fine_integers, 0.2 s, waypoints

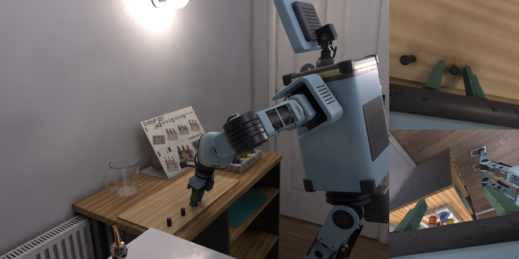R 312 -394 1095, 2 25 -97, -100 8 0, 110. L 337 468 890, 32 4 -94, 13 -99 0, 36. Base. Camera -428 1278 1470, 66 -71 -26, -74 -67 -5
31246,-39352,109545,-19929,21645,2583,11000,33744,46769,88961,-30688,-2072,-5173,3605,0,0,0

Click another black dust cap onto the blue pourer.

31329,-39307,109549,-19927,21646,2583,11000,33727,46775,89035,-30688,-2073,-5165,5,-1,35,1
